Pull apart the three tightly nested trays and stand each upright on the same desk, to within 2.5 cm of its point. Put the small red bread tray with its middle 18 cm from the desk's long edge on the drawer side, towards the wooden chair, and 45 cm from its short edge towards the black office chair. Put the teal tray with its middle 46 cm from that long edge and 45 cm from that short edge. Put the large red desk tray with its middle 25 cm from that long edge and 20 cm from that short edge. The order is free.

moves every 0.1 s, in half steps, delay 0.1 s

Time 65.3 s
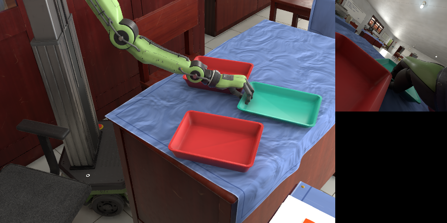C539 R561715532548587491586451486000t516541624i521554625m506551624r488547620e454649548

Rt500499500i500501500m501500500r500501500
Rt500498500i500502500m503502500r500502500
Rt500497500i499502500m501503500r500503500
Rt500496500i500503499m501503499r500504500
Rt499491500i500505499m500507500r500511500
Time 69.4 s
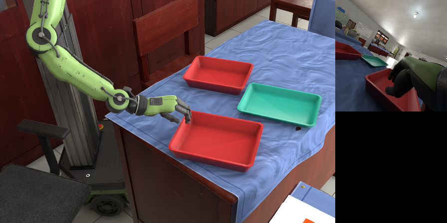C539 R498698487553584513585447498020t515529624i521565625m504565625r487565622e400628501

R487500491
hold
hold
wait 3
R501502503
hold
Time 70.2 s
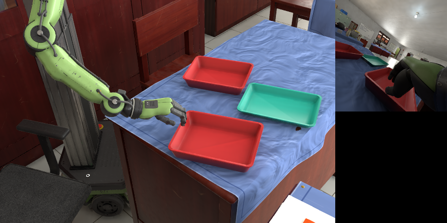C539 R496698485552584514585447499020t515529624i521565625m504565625r487565622e399626499

hold
hold
R502516501498506499500
R507534499496512500500
R510546498493516501500
R512548499493514501500t500504500i500497500m500496500r500495500
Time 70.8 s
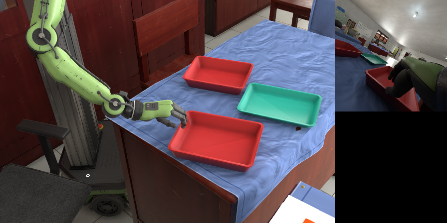C539 R497702485553584510585447495020t515529624i521565625m504565625r487565622e400630502

R509544500493512501500t500505500i500496500
R507534499495510502500m500496500r500494500
R503520499t500504500i500496500m500495500r500494500
Rt500504500i500496500r500494500
R500500500t500504500i500496500m500495500r500494500
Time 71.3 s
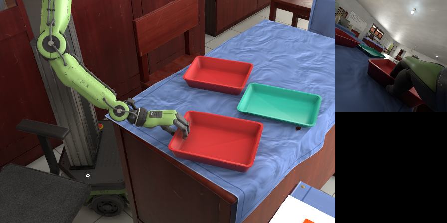C539 R499712484553585501584447490011t515534624i521561625m504560625r487559622e403638510

Rt500504500i500496500m500495500r500494500
Rt500499500i500496500m500495500
Ri500495500m500495500
Rt501509497i500496498m500499499
Rt503526489i499488494m500496496
